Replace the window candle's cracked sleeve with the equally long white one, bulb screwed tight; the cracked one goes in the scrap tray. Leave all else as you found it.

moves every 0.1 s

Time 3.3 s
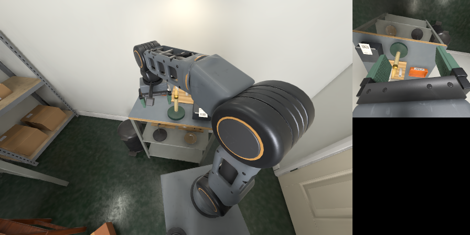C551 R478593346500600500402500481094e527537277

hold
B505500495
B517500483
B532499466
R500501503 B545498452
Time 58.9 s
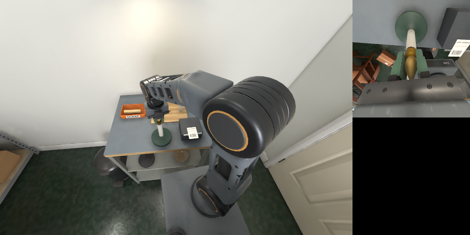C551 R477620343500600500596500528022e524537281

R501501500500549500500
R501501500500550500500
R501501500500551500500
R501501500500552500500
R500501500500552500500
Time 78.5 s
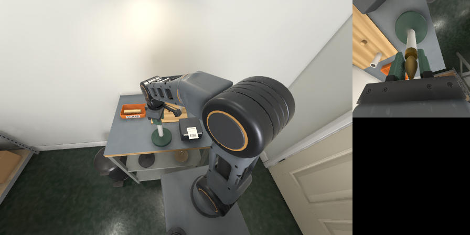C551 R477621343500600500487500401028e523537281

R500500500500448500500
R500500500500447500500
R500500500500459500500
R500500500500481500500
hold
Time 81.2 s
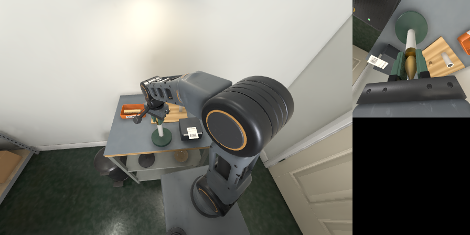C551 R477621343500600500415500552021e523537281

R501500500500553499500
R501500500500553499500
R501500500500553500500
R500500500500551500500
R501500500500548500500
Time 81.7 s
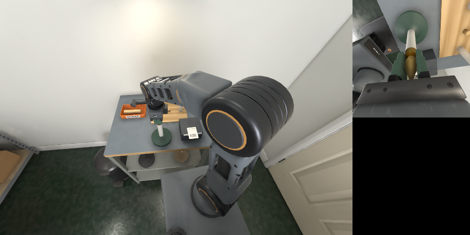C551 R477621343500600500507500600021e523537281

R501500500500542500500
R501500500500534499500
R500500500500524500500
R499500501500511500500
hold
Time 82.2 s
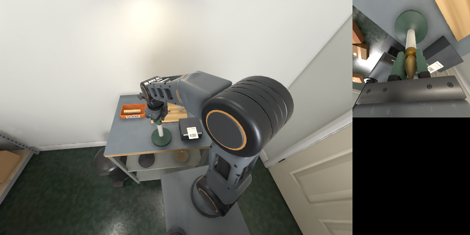C551 R477621343500600500549500587022e523537281

hold
R500499501500500500512
hold
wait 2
R500500500
hold
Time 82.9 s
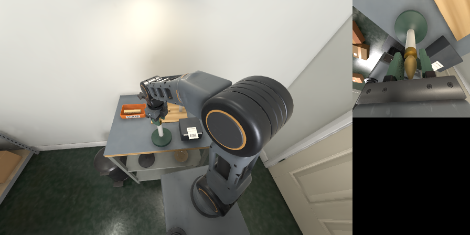C551 R477621343500600500549500587034e523537281

R499498499500500500536
R499484500
R500469500
R502459499
R504458496
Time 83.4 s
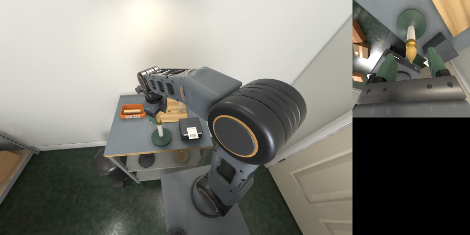C551 R477609342500600500549500587069e526537278

R511464486
R519473475500500500500
R520481474
R516487480
R508494490
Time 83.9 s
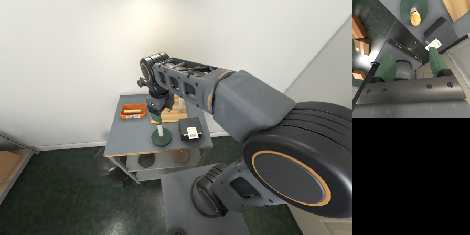C551 R485595332500600500549500587070e536536264

R502498497
R500500500
hold
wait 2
R500501500
hold
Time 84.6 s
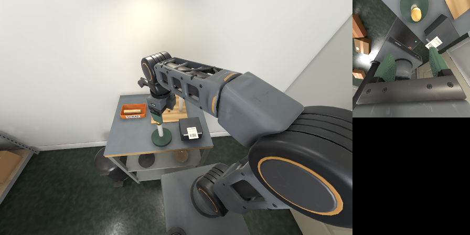C551 R486595331500600500549500587070e536536264

hold
hold
hold
hold
hold
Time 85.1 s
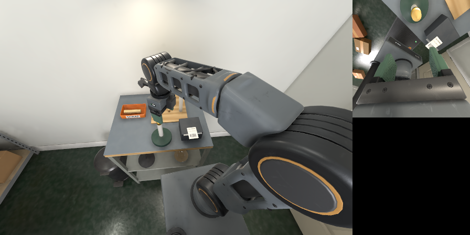C551 R486595331500600500549500587070e536536264

hold
hold
hold
hold
hold
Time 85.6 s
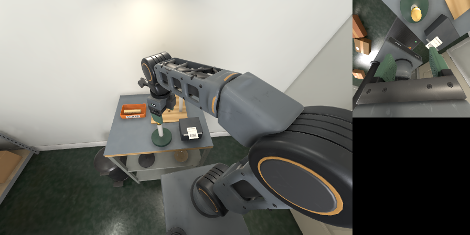C551 R486595331500600500549500587070e536536264

done
